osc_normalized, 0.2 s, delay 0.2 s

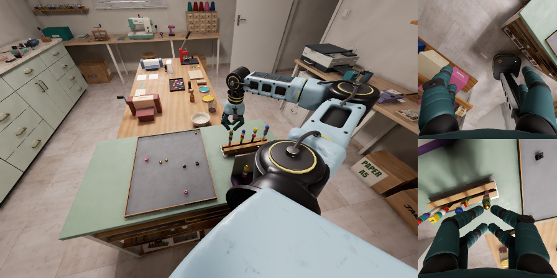R 319 -553 168, 2 -3 -100, 85 52 0, 10, tips 18 -14 131, 19 13 130, -19 9 130, -19 -7 131. L 403 318 359, 0 0 -100, 0 -100 0, 112, tips 19 66 131, 19 -66 131, -19 -66 131, -19 66 131. Base. Head -54 46. Camera 99 -67 619, 40 -57 -72, -81 -58 0

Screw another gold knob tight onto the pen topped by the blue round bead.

[0.122, 0.015, -0.041, 0.002, 0.000, 0.390, 0.60, 0.000, 0.000, 0.000, 0.000, 0.000, 0.000, 0.000, 0.010, -0.001, 0.000, 0.000, 0.000, 0.000, 0.000, 0.000, 0.000, 0.000, 0.000, -1.00, 0.000, 0.000, 0.000, 0.000, 0.000, 0.000, 0.000, 0.000, 0.000, 0.000, 0.000, 0.000, 0.000, 0.000, 0.000, 0.000, 0.000]
